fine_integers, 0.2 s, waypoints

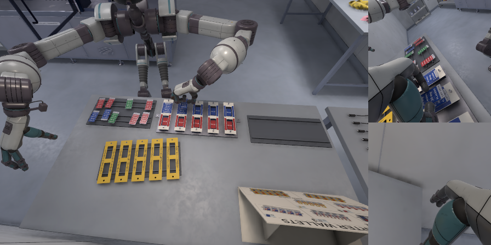R 948 -356 160, 0 0 -100, 86 -51 0, 119, tips 21 -14 152, 30 130 154, 6 130 155. L 684 242 72, 3 0 -100, 16 99 0, 14, tips 24 -33 133, 26 -82 135, 9 -55 81. Base. Camera 1284 214 761, -57 2 -82, 8 100 -3
94840,-35631,16005,-27246,-15608,65,11900,2127,-1365,15189,2995,12963,15359,574,13028,15450,68427,24170,7204,2551,30980,-14,1438,2417,-3349,13301,2572,-8193,13496,895,-5463,8094,0,0,0

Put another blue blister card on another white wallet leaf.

94839,-35630,16017,-27246,-15607,73,11900,2124,-1353,15192,2996,12954,15362,572,13023,15453,69740,29877,6131,2349,31009,140,1077,2419,-3433,13191,2578,-7969,13394,893,-5421,8160,-3,18,1
